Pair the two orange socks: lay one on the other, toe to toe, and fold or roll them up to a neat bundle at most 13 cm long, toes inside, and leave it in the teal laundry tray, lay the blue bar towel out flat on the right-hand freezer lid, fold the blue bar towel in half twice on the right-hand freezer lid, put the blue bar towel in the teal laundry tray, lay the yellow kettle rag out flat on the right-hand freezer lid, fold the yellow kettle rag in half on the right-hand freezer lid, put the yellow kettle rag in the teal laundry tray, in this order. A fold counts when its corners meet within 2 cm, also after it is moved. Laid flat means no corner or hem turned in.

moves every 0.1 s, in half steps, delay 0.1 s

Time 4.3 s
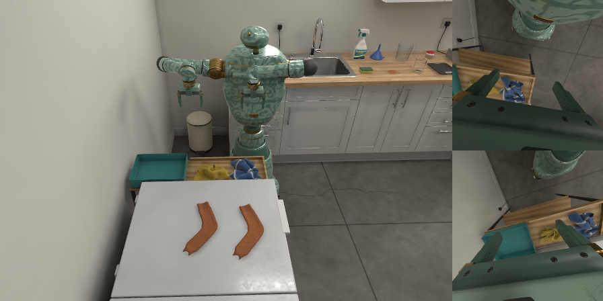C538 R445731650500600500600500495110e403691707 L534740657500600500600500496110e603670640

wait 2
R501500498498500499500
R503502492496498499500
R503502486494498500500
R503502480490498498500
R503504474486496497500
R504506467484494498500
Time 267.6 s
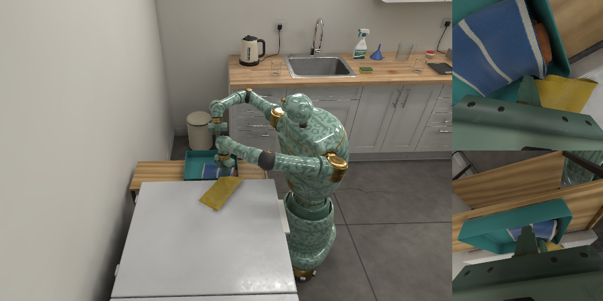C538 R482784627501588453600500503000e531745705 L492801575500599489571492430000e542733531

L496478528508502501500
L495468532516502502500
L498462535523504500500
L498458535527504501500
L497462531527504501500
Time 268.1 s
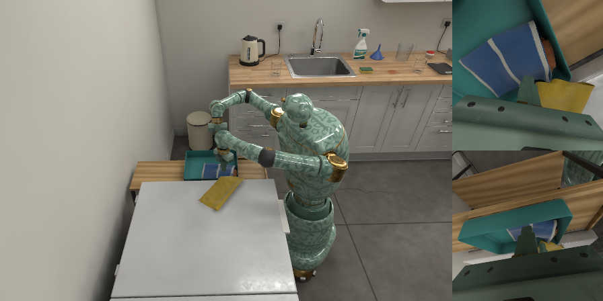C538 R482784627501588453600500503000e531745705 L491793584500600503570502428000e542731531

L499474521519502501500
L500486511
hold
hold
hold
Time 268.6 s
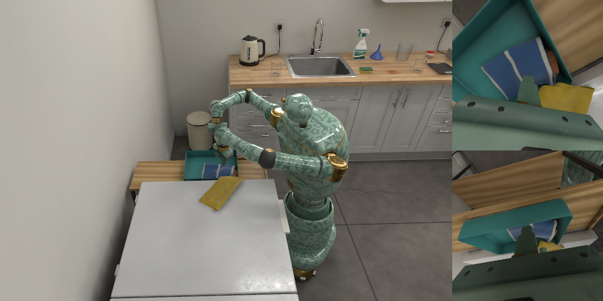C538 R482784627501588453600500503000e531745705 L491789588500599513569510428000e542731529

R512512509508500501500 L510518497502502501500
R520524516519500501500 L519534494504502501500
R520528514523500500500 L519540494
R516526508519500501500 L515536495503498499500
R513526500515500501500 L507534498e499528487
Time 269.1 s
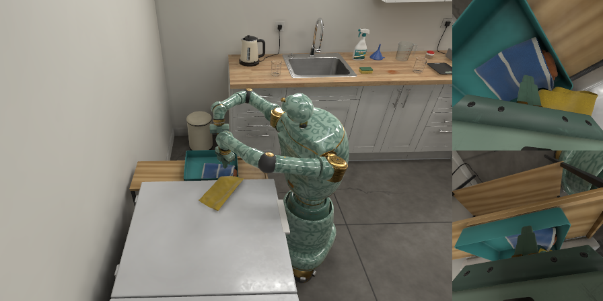C538 R485789629501594465600500503000e530745705 L494796587499599515568512428000e542735523

R508524495513500500500 L504532500502500501500
R505522491511500500500 L503532499
R505520491508500501500 L502528501502500501500
R504512495 L503516510503500499500
R503504499 L503504520504500500500
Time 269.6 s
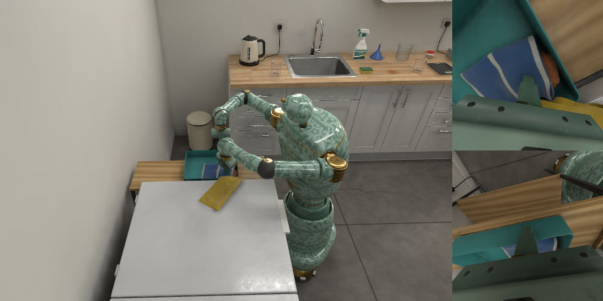C538 R487795628500596474600500503000e527746703 L495804587500599517569513428000e541741522

L503500527
L501500526502500501500
L502498524504500501500
L502496524
L503482516
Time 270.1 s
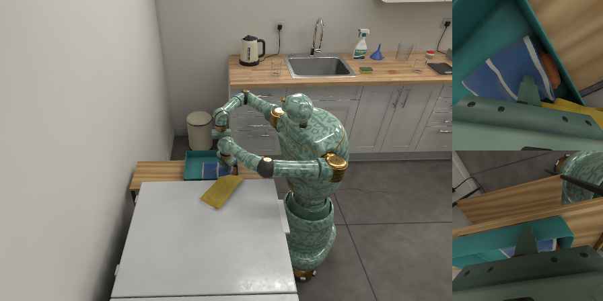C538 R487796628500596474600500502000e527746703 L495803593499598520569515429000e541742526

R499496502 L500466504
R493480502492500499500 L498452493
R486464503483500500500 L495446490498500499500
R480452508477500500500 L493444489496500499500
R479450510477500500500 L493448489496500500500
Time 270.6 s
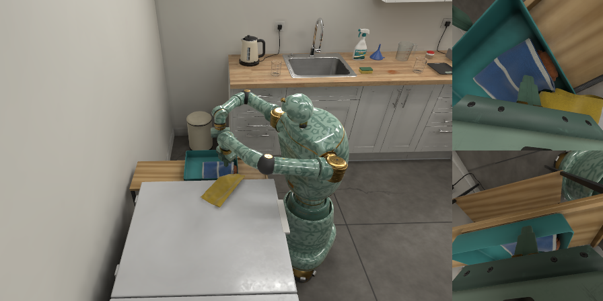C538 R485791628501594466600500503000e530745705 L494793593500598519569514429000e542734527

R485464505484500498500 L495466492
R493480502492500499500 L498482495498500499500
R498494499
hold
hold
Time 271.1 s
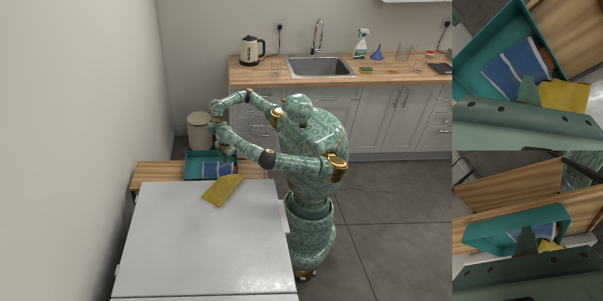C538 R482784630501590457600500503000e531745705 L493787591500598517569513428000e542731528

hold
R481490459501476513510e459494472 L523488472492494504510
R462482418505450527509e424484445 L547476447483486505520
R456478394509438533500 L556472429481482506500
R457478397510438531504 L554478428479484505507
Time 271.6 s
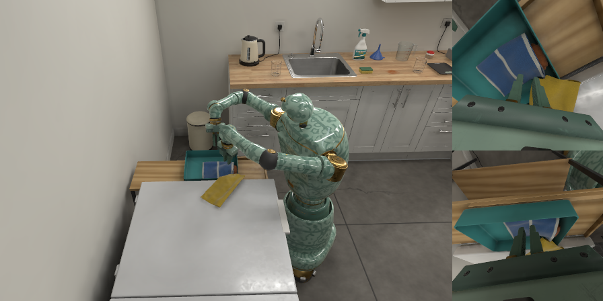C538 R477782619500591459596511525008e518742696 L499784584496599510573509432020e544725518

R457478397508436531500 L554486428478484507500
R459478396508436531504 L551496425480482508500
R468480390508436531500 L549502420480482508500
R475484389509436529504 L545504423481484506500e524478453
R483488389511436528500 L530504453488490504500e513490471
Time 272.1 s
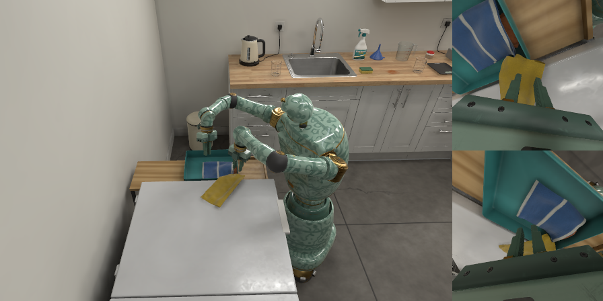C538 R466777591497594467560528575020e500736669 L511782564489599491582504443027e551716504

R491490386511436528504 Le504496489
R500494385510436525500 L503500497
R509496388511436523503
R517500389511434523500
R524502387511432523500
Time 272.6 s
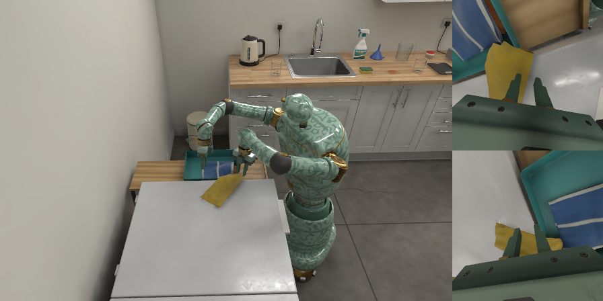C538 R465775561494597475501525597027e495730638 L514783560488598487583503445027e552716502

R536504392511434521500
R546508398514434520500
R560512405515434518500
R570516415513434516500
R576518426512436515500
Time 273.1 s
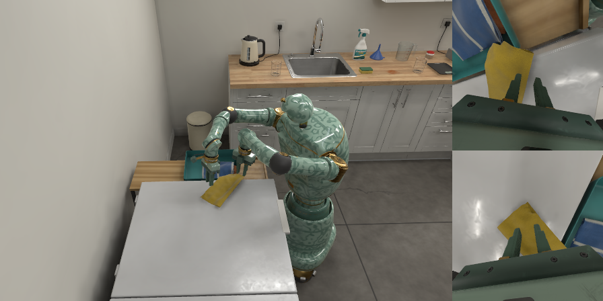C538 R476778533490598483442508581027e501727611 L514783560488598487583503445027e552716502

R571518439512444513500
R549512460508464507500
R524504481503482503500
R508500495 L499498502
hold
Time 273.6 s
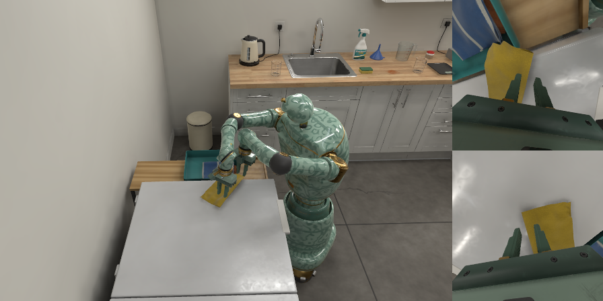C538 R489781522488598487417497555027e506727600 L514783560488598487583503445027e552716502

R502498501500500500500
hold
hold
R501522498500498500500 L501522498500498500500
R501544496 L501544498500496500500
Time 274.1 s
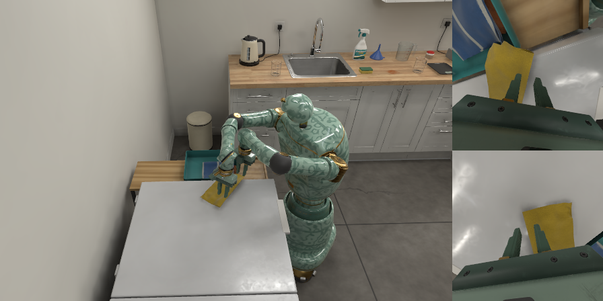C538 R489781522488598487416497555027e506728600 L514783560488598487584503445027e551716502

R500556494500498500500 L499556497500496500500
R500550494500498500500 L499550497500496500500
R503542497500498500500 L503542499
R503534499 L502534501
R499518502 L502520501
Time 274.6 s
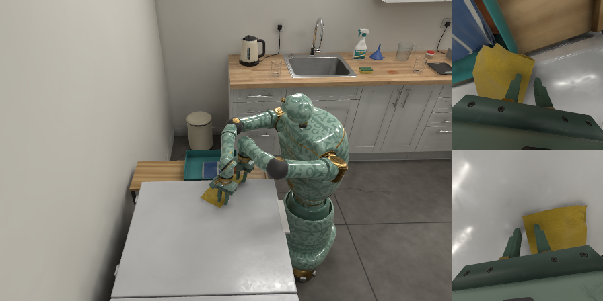C538 R489795520488598487415497553027e505735599 L514796559489598487585503448027e549723502

R499510502
hold
hold
R499510502500500500492 L500510500498500499493
R497510503500500500486 L498510499498500499486
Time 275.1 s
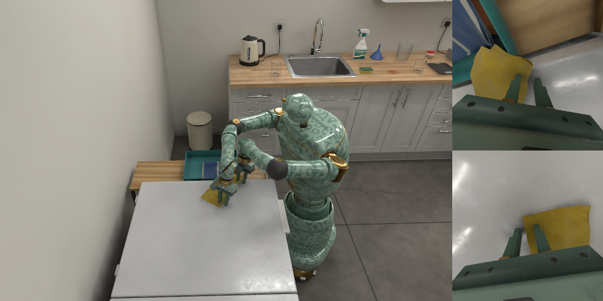C538 R489795520488598487415496553027e505735599 L514796559488598487585504448027e549723502

L498510499
R499512504499500497494 L498512499501500498494
L496512499
R499512504501500498504 L496512499499500497503e496514499
Le492538493
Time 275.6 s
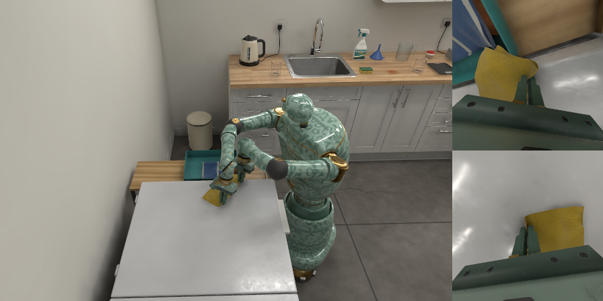C538 R489795521487598486415497553006e505735600 L513796560488598487585504448006e548724502

Le490562486
Le490574486
Le491576488
R497512501501500498495 L497512497500500500495e494572493
R497512503 Le496550499
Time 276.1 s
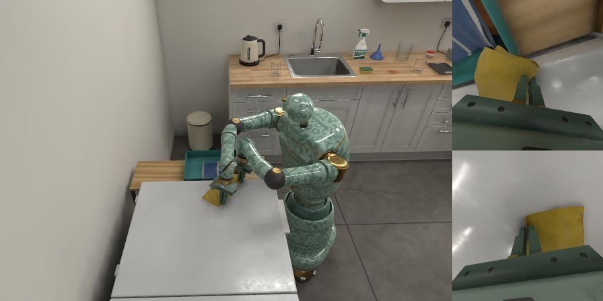C538 R489795521488598486415497553006e505735600 L513796560488598487585503448005e546740499

R497512503 L494512498
L494510498
R497508503 L496508499
R492494505 L493492502
R488474509 L488474504
